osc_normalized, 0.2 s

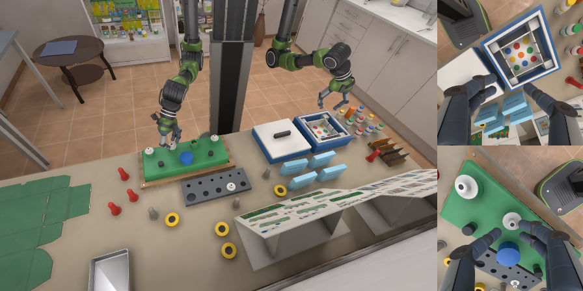R 492 -333 120, 1 0 -100, -82 57 -1, 28, tips 0 -23 146, 12 22 146, -12 22 147. L 397 390 217, 0 0 -100, 37 93 0, 44, tips 0 31 145, 12 -30 147, -12 -30 147. Base. Camera 1077 -209 814, -62 9 -78, 9 99 4

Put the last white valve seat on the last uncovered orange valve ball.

[0.136, 0.183, 0.043, -0.006, 0.004, 0.040, 0.55, 0.000, 0.000, 0.000, 0.000, 0.000, 0.000, 0.000, 0.000, 0.000, 0.000, 0.000, 0.000, 0.000, 0.000, 0.000, 0.29, 0.000, 0.000, 0.000, 0.000, 0.000, 0.000, 0.000, 0.000, 0.000, 0.000, 0.000, 0.000]
